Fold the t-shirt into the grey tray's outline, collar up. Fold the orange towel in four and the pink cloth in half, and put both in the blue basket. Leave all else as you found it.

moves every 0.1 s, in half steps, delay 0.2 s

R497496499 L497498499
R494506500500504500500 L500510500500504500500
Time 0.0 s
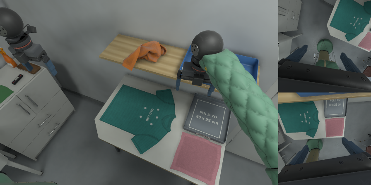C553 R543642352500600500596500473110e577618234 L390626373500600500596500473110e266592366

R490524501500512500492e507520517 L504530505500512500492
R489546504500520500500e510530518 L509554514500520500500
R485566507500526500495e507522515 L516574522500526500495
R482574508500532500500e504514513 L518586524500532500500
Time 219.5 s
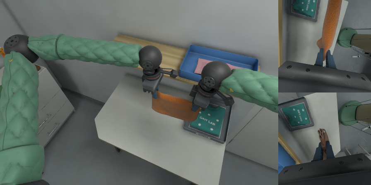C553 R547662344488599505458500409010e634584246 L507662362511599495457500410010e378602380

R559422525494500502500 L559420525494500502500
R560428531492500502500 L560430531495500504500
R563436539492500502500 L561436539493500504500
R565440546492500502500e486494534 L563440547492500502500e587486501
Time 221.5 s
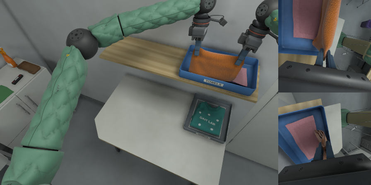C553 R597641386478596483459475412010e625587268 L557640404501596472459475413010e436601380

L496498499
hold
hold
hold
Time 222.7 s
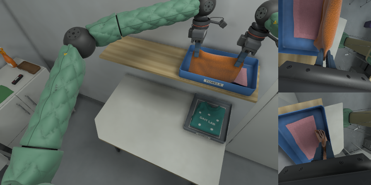C553 R596642384481597488458480411010e627586264 L557642402503597477458481411010e432599380

R503516510518500490500 L501516510516500491500
R507518521516500491500 L506518519517500493500
R513518534513500494500e490514528 L513518534513500496500
R517518541508500498500e482516543 L516518543508500498500
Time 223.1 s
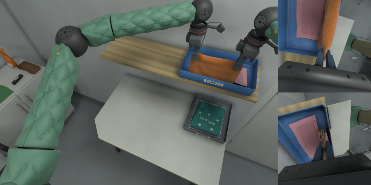C553 R596644383486599499458493410010e630586258 L556644401509599488457493410010e426598381

R519514540 L517514541
R516510537 L514510537e546520498
R511506528 L509506529
R504502518 L504504518
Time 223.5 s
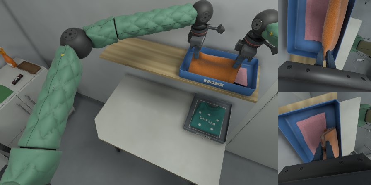C553 R600650392489599506458500409010e628588263 L561649410511599495457501410010e430601381

R500498506 L498500507
hold
L497496499
L497498499
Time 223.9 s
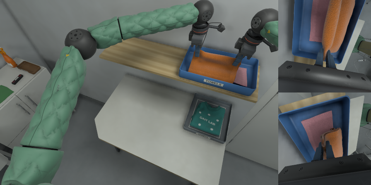C553 R602651397489599506458501409010e627589266 L563651415511599496457501410010e433602381

hold
hold
hold
hold
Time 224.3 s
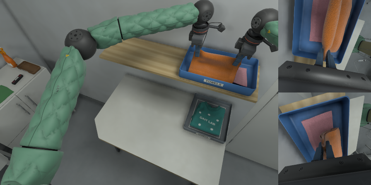C553 R602651397489599506458501409010e627590266 L563651415511599496457501410010e434602381

hold
R499502504 L499502504
R504510513500500500500 L502510514500500500500
R509522522496500501500 L507522523496500501500
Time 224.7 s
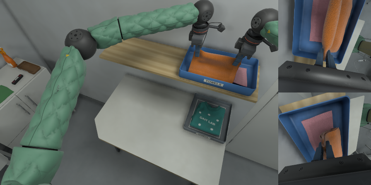C553 R602651397489599506458501409010e627589266 L563651415511599496457501410010e434602381

R511528528 L511528528496500501500
R511534528496500501500 L511534528496500501500
R510532524496500501500 L507534523496500501500e549534495
R506530517 L504528518498500501500
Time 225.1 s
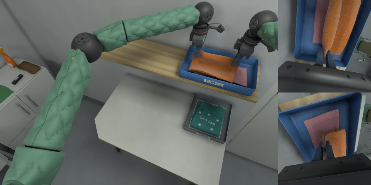C553 R604656401488599504458498409010e625593272 L565655420510599493457498410010e438606381

R502526512497500499500 L502524514498500501500
R502520508 L501522508
R500516506498500501500 L500516506
R499508504 L497508505501500502500
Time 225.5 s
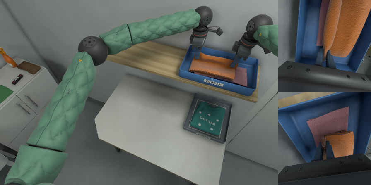C553 R607664407487599500458495410010e623598278 L567664425509599490458495410010e443610381

L496502501
hold
R497500497
R497500497502500499518 L496498499500500500518
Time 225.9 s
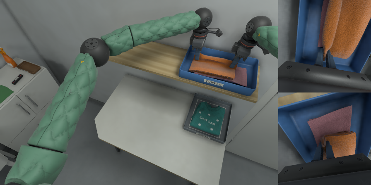C553 R607666408486599500458494410010e622599279 L568666426509599490458495410010e444612381

R498500501 L499498503502500499500
R499500504503500497530 L499498504504500499531
R500500506505500496500 L499496504504500499500
R499496504505500496512 L499494504505500496505
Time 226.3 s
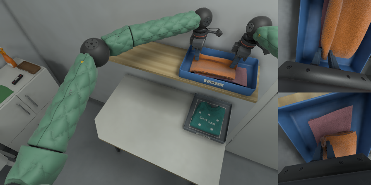C553 R607666408486599501457495410013e622600279 L568666426509599491458495410023e445612381

R498492501 L499492503
R496490501506500498500 L498490501506500498500
R499480504510500497500 L499482503508500498500
R502468506511500494500e487496517 L500468506511500494500
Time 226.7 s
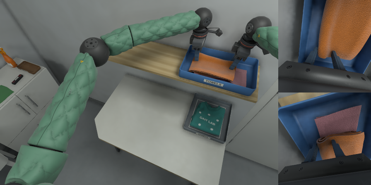C553 R608666409488599504457499410046e622599279 L569665427511599494458499409046e444612381

R500448506513500494500 L500448506512500492500e517482493
R496430501513500494500 L496432501513500494500
R493424490509500495500 L493424490509500495500
R489430478 L489430478505500496500
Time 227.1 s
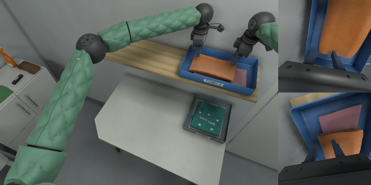C553 R609658411492599513458508410046e623595276 L569657429515599502458508410046e442607380

R484442469502500499500 L484444469e504482494
R481456466 L480458464
R481470468 L481470468
R486482475 L486482475
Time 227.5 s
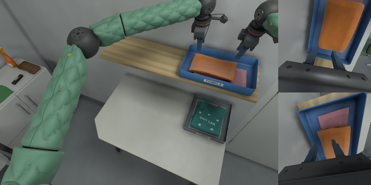C553 R606644406494598516458512410046e624589270 L567644424517598506458512410046e437599379

R491490486 L489492487
L494496496
hold
hold
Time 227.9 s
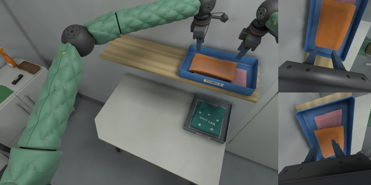C553 R604641401494598516458512410046e626586266 L565641420517598506458512410046e433596379

R495494497
hold
R494494496 L494494496
R492492496 L492494496
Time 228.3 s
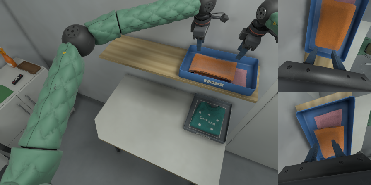C553 R604641402493599516458512410046e626586265 L565641420516598506458512410046e433596379

L493494498
hold
hold
hold
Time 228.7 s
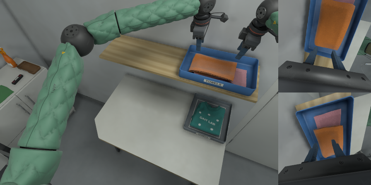C553 R604640401494599516458512410046e626586265 L564640419516598506458512410046e433596379

R489496478499500498503e496502508 L487498479
R480496456499500498505e505498490 L474498458501500502505
R472496431e516500472 L458496436
R464496413497500499504e521502462 L449496420499500503509
R464498407496502499500e521502460 L444500417497500503500
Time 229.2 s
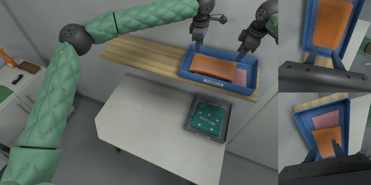C553 R602641397494599516458512410051e627584261 L562641415516599506458512410046e429595380

R464502407496500499504e520502458 L442504418497500503504e461500504
R465508410496500499500e519506460 L443506420497500505500e463500502
R465508410496500499504e518506458 L443508420497500505504e465500501
R467510410494500500500e517506461 L441512422497500505500e465504503
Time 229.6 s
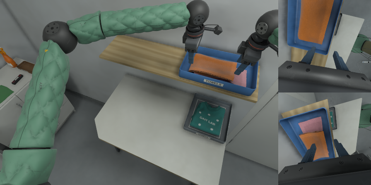C553 R595641377495599514458511410059e633582247 L551641398514599505458511410059e416592380

R467512410494500500503e515508462 L439514421497500505503e465506503
R467520410493500498500e516512463 L439520423497500505500e467508502
R467528412495500497504e515516468 L438530425497500505504e470512503
R469538417496500499500e514518472 L440538431496500506500e472516505
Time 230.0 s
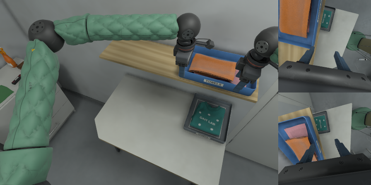C553 R588644358496599511458508410066e637582233 L539644380511599505458509410066e405590380

R472546421494500500503 L441546435496500506503e470520505
R474550424493500498500 L442552439497500505500e475524506
R475554428493500498503 L444556443497500505503e477528507
R475558430493502498500 L444558444496500506500e483530507
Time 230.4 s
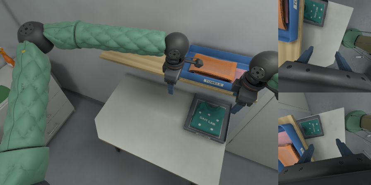C553 R582653339497600507458506410073e641585223 L526652365507600503458506410073e396591379

R476560432493500498503 L443562447496500508503e483528507
R478556440 L449558453e485528507
R482552449496500499500 L455552460497500505500e488530508
R485540461 L465540469e494524506
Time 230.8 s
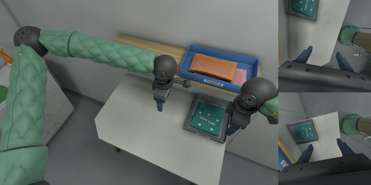C553 R577666324499600503457502410079e644590216 L514666353503600501457502410079e390596380

R489528472496500499500 L475530481499500503500
R493514485497500499500 L484514490
R496502495
L497498499
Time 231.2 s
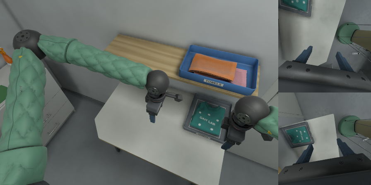C553 R574676315499600500458500409079e646594214 L507676346500600500457500409079e387600381

hold
hold
hold
R498498501
R498500501 L498498501
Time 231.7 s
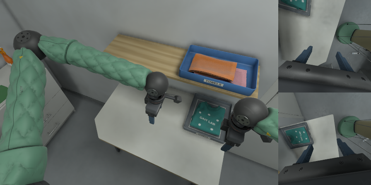C553 R574676314500600500457500410079e646594214 L506677346500600500457500409079e387600381

R498500501
hold
hold
hold
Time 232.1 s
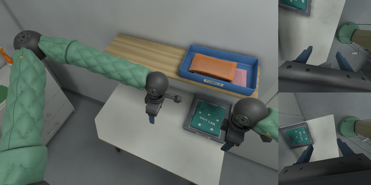C553 R575677315500600500457500410079e646595214 L506677346500600500457500409079e387600381

hold
hold
hold
hold
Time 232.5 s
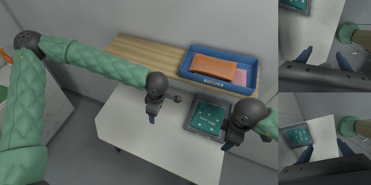C553 R575677315500600500457500410079e646595214 L506677346500600500457500410079e387600381

hold
hold
hold
hold
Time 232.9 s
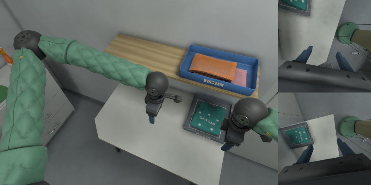C553 R575677315500600500457500410079e646595214 L506677346500600500457500410079e387600381

done
